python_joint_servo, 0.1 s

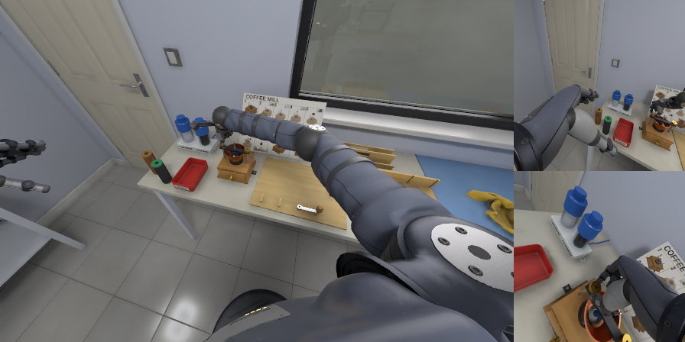R joints 75 18 -80 55 46 -61 54, 746 -139 160, 0 0 -100, 99 -15 0, 11, tips 16 29 124, 15 65 126, 7 45 70, -10 42 61, -21 41 56. L joints 21 55 9 115 79 -62 39, 542 295 401, 28 -70 -65, -95 -12 -28, 96, tips 15 12 123, 21 -106 124, 4 -106 125, -13 -107 122, -28 -104 102. Torso joints 783. Base. Head -24 49. Camera 122 -32 672, 60 -27 -75, -41 -91 0
right.servo_j([1.303, 0.307, -1.394, 0.958, 0.798, -1.072, 0.938])
right.gripper.move(0.011)
right.move_thumb(0.016, 0.029, 0.124)
right.move_index(0.015, 0.065, 0.126)
right.move_middle(0.007, 0.045, 0.070)
right.move_ring(-0.010, 0.042, 0.061)
right.move_little(-0.021, 0.041, 0.056)
left.servo_j([0.363, 0.952, 0.149, 2.000, 1.377, -1.079, 0.678])
left.gripper.move(0.096)
left.move_thumb(0.015, 0.012, 0.123)
left.move_index(0.021, -0.106, 0.124)
left.move_middle(0.004, -0.106, 0.125)
left.move_ring(-0.013, -0.107, 0.122)
left.move_little(-0.028, -0.104, 0.102)
torso.move(0.783)
base.move(0.000, 0.000, 0.000)
head.move(-0.418, 0.853)

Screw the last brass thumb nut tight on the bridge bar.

right.servo_j([1.304, 0.305, -1.394, 0.957, 0.798, -1.073, 0.938])
right.gripper.move(0.017)
right.move_thumb(0.014, 0.025, 0.124)
right.move_index(0.017, 0.069, 0.126)
right.move_middle(0.007, 0.045, 0.069)
right.move_little(-0.021, 0.041, 0.055)
